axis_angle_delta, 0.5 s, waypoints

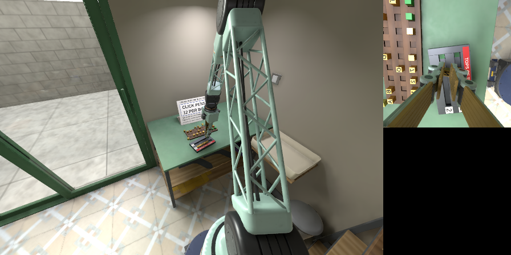R 692 -306 84, 1 0 -100, -99 13 -1, 13. Base. Camera 55 171 804, 68 -35 -64, -46 -89 0

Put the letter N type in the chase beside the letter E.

position: -2.7 -0.9 -1.9; rotation: -0.02 0.05 1.00 14.9; gripper: 0.0
base: 0.0 0.0 0.0
